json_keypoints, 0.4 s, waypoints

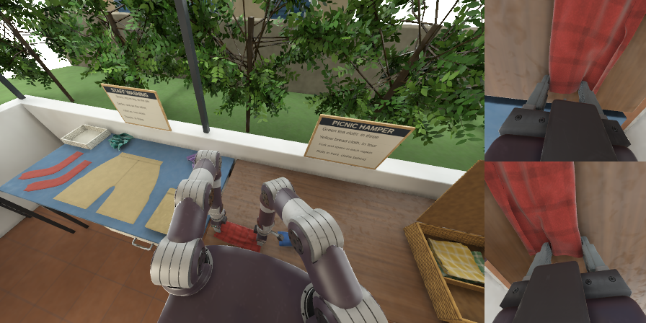R 319 -7 13, 0 0 -100, 100 -3 0, 60. L 325 236 13, 0 -1 -100, -100 4 0, 59. Base. Head 15 48. Camera 19 22 957, 64 17 -74, 26 -97 0
{"right": {"points": [319.6, -6.8, 133.2, 279.5, -5.2, 13.2, 359.4, -7.8, 13.1]}, "left": {"points": [325.0, 236.6, 133.2, 285.7, 237.0, 13.2, 364.2, 234.1, 13.2]}, "base": [0.0, 0.0, 0.000], "head": [0.262, 0.839]}

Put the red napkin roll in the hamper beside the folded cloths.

{"right": {"points": [319.5, -7.1, 132.6, 285.3, -5.5, 12.4, 355.2, -7.8, 12.8]}, "left": {"points": [325.8, 236.6, 132.2, 290.9, 236.8, 12.2, 360.4, 234.2, 12.2]}, "base": [0.1, 0.0, 0.000]}
